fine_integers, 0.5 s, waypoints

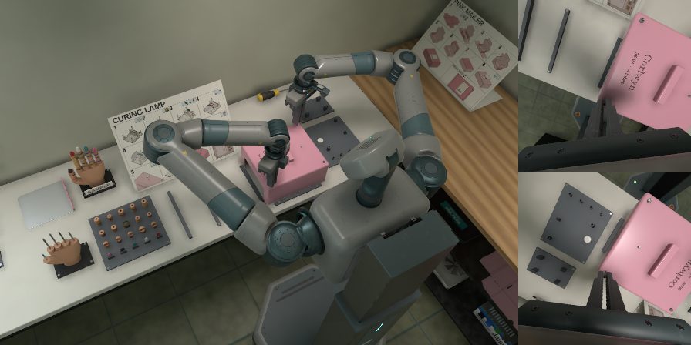R 575 -127 142, 0 1 -100, -38 93 1, 7. L 381 88 129, -1 0 -100, 52 -85 0, 7. Base. Camera -354 589 1464, 49 -30 -82, -47 -88 4
57540,-12727,14205,6017,-30827,-95,747,38069,8802,12891,30248,8471,-133,745,0,0,0

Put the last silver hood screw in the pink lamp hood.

56999,-12893,13205,6014,-30816,-99,0,38004,8756,12883,30306,8342,-64,0,-2,-8,-1
